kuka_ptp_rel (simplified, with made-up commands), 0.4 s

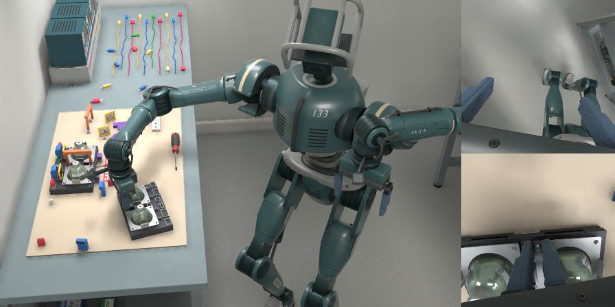R joints 71 55 -68 80 -102 94 48, 519 -374 51, 0 0 -100, -42 -91 0, 13. L joints -13 128 36 105 131 -96 34, 365 316 323, 0 0 -100, 0 -100 0, 110. Torso joints 370. Base. Camera 1443 740 1339, -63 -48 -61, -60 80 -1

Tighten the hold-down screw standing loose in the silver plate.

R: PTP_REL {A1 1.05, A2 0.11, A3 -1.58, A4 -0.21, A5 0.74, A6 -0.59, A7 -46.90}
